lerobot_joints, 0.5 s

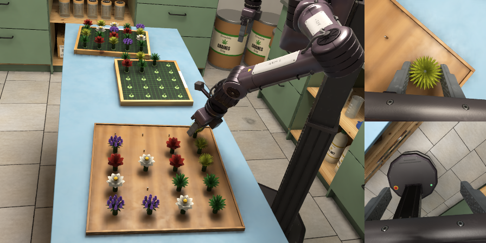R joints 148 26 -146 143 -39 16 -172, 308 -155 205, 0 0 -100, 0 -100 0, 110. L joints 80 116 -127 128 -24 -13 64, 278 385 42, 39 -15 -91, -35 -94 0, 45. Torso joints 850. Base. Camera -7 1368 780, 27 -77 -57, -90 -42 14
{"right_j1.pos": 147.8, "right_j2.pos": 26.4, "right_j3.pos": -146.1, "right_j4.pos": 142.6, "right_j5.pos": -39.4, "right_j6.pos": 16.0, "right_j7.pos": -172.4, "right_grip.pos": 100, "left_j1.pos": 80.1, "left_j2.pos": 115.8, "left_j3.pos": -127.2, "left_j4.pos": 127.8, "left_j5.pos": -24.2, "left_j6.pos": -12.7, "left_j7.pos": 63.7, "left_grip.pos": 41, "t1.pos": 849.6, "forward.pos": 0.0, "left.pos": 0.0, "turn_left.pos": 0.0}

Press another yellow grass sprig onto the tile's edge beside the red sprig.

{"right_j1.pos": 147.8, "right_j2.pos": 26.4, "right_j3.pos": -146.1, "right_j4.pos": 142.6, "right_j5.pos": -39.4, "right_j6.pos": 16.0, "right_j7.pos": -172.5, "right_grip.pos": 100, "left_j1.pos": 80.3, "left_j2.pos": 122.2, "left_j3.pos": -115.3, "left_j4.pos": 134.3, "left_j5.pos": -36.6, "left_j6.pos": -11.0, "left_j7.pos": 69.0, "left_grip.pos": 29, "t1.pos": 849.4, "forward.pos": 0.2, "left.pos": -0.1, "turn_left.pos": 0.0}
